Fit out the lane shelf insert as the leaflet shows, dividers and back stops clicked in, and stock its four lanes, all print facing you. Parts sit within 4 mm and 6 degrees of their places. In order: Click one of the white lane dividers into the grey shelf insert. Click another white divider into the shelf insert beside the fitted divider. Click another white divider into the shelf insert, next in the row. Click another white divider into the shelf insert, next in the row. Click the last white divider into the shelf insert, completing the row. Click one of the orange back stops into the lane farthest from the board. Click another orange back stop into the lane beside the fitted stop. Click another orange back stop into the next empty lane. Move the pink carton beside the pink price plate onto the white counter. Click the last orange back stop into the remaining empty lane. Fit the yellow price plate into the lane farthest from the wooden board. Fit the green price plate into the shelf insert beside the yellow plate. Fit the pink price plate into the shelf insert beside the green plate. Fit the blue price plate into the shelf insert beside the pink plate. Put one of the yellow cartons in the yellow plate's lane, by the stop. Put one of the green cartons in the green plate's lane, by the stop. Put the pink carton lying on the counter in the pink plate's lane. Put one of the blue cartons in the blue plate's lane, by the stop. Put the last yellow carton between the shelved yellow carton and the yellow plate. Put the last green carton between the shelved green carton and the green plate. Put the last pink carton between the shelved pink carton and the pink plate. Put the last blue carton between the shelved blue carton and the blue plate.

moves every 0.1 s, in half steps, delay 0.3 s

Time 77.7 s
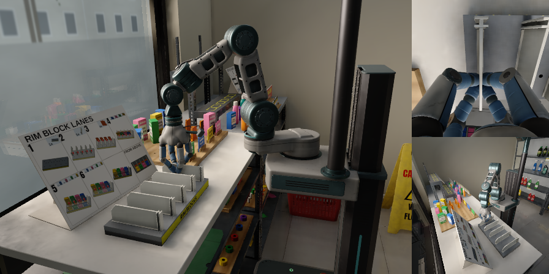C518 R470613513500600497410499457003t500489656i512500656m500512656r489500656e528507527

Rt501525483i461499467m502463471r536499470
Rt501525483i461499467m502463471r536499470
Rt501525483i461499467m502464471r536499470
Rt501525483i461499467m502464471r536499470
Rt501518489i470499479m502473481r527499481
Rt500506497i491500495m501491495r508500495
Rt500499500i501500500m500501500r499500500
R500498502t500497500i503500500m500503500r497500500
Rt500494500i505500500m500505500r495500500
Rt500490500i509500500m500509500r490500500
Rt500491501i509500500m500510501r490500501
Rt500496501i506500500m500506501r495500501
Ri501500500m500501500
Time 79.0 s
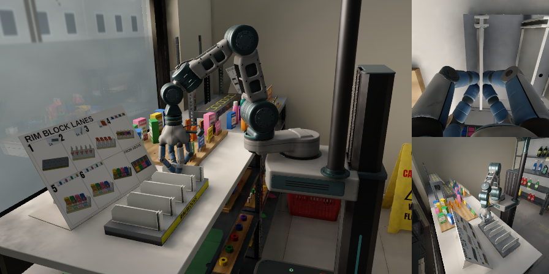C518 R470613513500600497410499457012t500485657i516500657m500516657r485500656e528507527

Rm500499500
R500496500
R500482500
R500464500
R501446506
